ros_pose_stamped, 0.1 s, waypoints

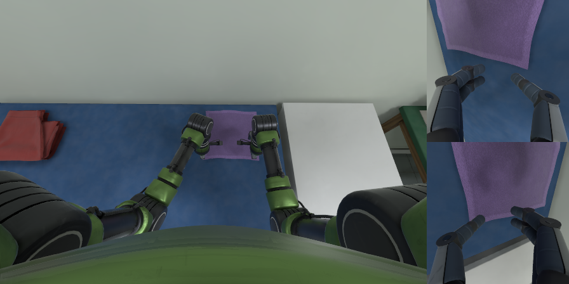R 465 -181 868, 39 0 -92, 92 0 39, 44, tips 0 -31 146, 12 30 146, -12 30 146. L 464 48 869, 39 0 -92, -92 1 -39, 45, tips 0 32 146, 12 -30 147, -12 -30 147. Base. Head 0 66. Camera 92 1 1741, 40 0 -91, 0 -100 0
right_pose: {position: {x: 0.4649, y: -0.1812, z: 0.8681}, orientation: {x: 0.694, y: 0.692, z: 0.140, w: 0.141}}
right_gripper: {position: 0.0444}
right_thumb: {thumb_x: 0.0000, thumb_y: -0.0313, thumb_z: 0.1457}
right_index: {index_x: 0.0115, index_y: 0.0301, index_z: 0.1464}
right_middle: {middle_x: -0.0115, middle_y: 0.0301, middle_z: 0.1465}
left_pose: {position: {x: 0.4644, y: 0.0480, z: 0.8685}, orientation: {x: -0.689, y: 0.696, z: -0.141, w: 0.143}}
left_gripper: {position: 0.0446}
left_thumb: {thumb_x: 0.0000, thumb_y: 0.0316, thumb_z: 0.1456}
left_index: {index_x: 0.0115, index_y: -0.0300, index_z: 0.1468}
left_middle: {middle_x: -0.0115, middle_y: -0.0301, middle_z: 0.1466}
base: {forward: 0.0000, left: 0.0000, turn_left: 0.000}
head: {pan: 0.001, tilt: 1.153}

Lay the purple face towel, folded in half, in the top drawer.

right_pose: {position: {x: 0.4655, y: -0.1819, z: 0.8676}, orientation: {x: 0.695, y: 0.690, z: 0.145, w: 0.143}}
right_thumb: {thumb_x: 0.0000, thumb_y: -0.0314, thumb_z: 0.1457}
right_index: {index_x: 0.0115, index_y: 0.0302, index_z: 0.1464}
right_middle: {middle_x: -0.0115, middle_y: 0.0302, middle_z: 0.1464}
left_pose: {position: {x: 0.4650, y: 0.0474, z: 0.8682}, orientation: {x: -0.689, y: 0.695, z: -0.144, w: 0.147}}
left_gripper: {position: 0.0441}
left_thumb: {thumb_x: 0.0000, thumb_y: 0.0310, thumb_z: 0.1455}
left_index: {index_x: 0.0115, index_y: -0.0301, index_z: 0.1467}
left_middle: {middle_x: -0.0115, middle_y: -0.0302, middle_z: 0.1465}
base: {forward: 0.0045, left: 0.0004, turn_left: 0.001}
head: {pan: -0.001, tilt: 1.154}
